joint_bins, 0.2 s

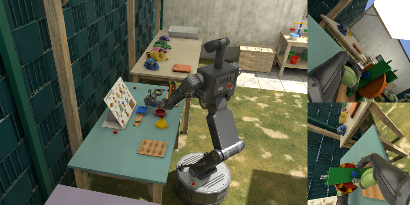R joints 32 31 -86 111 141 67 23, 449 0 114, 67 74 -1, 64 -59 -50, 33, tips 15 23 124, 24 71 125, 6 71 125, -10 41 66, -22 39 59. L joints 32 17 -17 43 -56 72 159, 537 102 111, -28 -96 4, -96 28 -6, 0, tips 21 -44 80, 18 -48 125, 6 -44 75, -10 -40 67, -22 -38 60. Torso joints 464. Base. Camera -1195 1392 1282, 71 -48 -52, -55 -84 2

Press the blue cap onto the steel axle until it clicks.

129 126 128 126 129 128 127 74 128 126 128 128 127 128 128 127 128 128 128 128 128 128 127 128 128 128 128 128 128 128 0 128 128 128 128 128 128 128 128 128 128 128 128 128 128 128 128 128 128 128
